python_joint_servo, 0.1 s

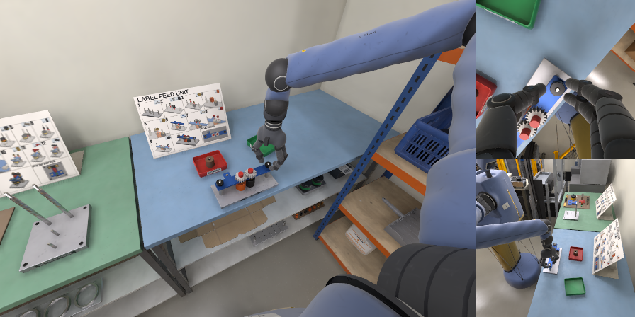R joints 119 51 -129 123 -68 7 -63, 630 -327 108, 0 0 -100, -77 -64 0, 34, tips 0 -29 177, 15 27 178, -15 27 178. Torso joints 704. Base. Camera 134 -33 673, 68 -22 -70, -32 -95 0
arm.servo_j([2.083, 0.898, -2.243, 2.141, -1.193, 0.123, -1.100])
arm.gripper.move(0.034)
arm.move_thumb(0.000, -0.029, 0.177)
arm.move_index(0.015, 0.027, 0.178)
arm.move_middle(-0.015, 0.027, 0.178)
torso.move(0.704)
base.move(0.000, 0.000, 0.000)

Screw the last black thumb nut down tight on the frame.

arm.servo_j([2.099, 0.891, -2.267, 2.145, -1.177, 0.126, -1.514])
arm.move_thumb(0.000, -0.028, 0.177)
